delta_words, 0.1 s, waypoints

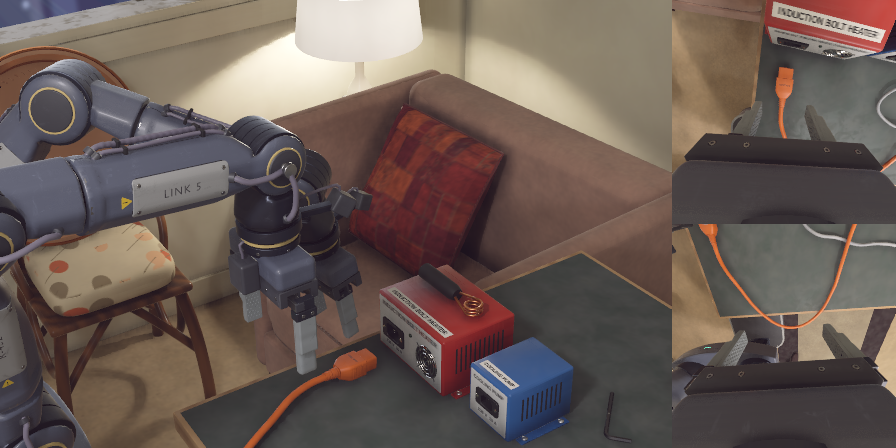R -92 704 972, 0 100 0, 54 0 -84, 110. L -36 845 1206, 15 98 11, 61 -1 -79, 62. Camera 958, -2 50 86, 100 4 0

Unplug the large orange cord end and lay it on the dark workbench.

R left 1 tipaway 0 L left 1 up 4 tipaway 0
